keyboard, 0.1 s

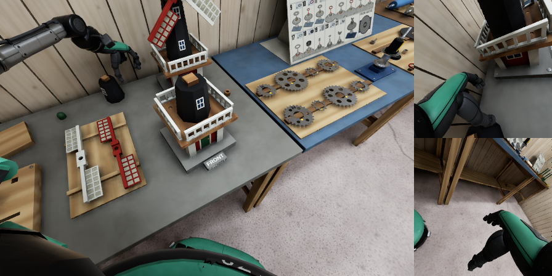R 451 646 -139, -1 100 1, 29 -1 96, 96, tips 15 -12 123, 21 106 124, 4 106 125, -13 107 122, -28 104 102. L -303 400 599, 0 100 0, -45 0 -89, 74, tips 15 -2 124, 24 -91 125, 7 -91 125, -10 -40 66, -22 -39 59. Base. Head 17 49. Camera 1315, -2 81 59, 100 3 0

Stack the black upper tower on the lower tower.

L> a3 r9 s1 x1
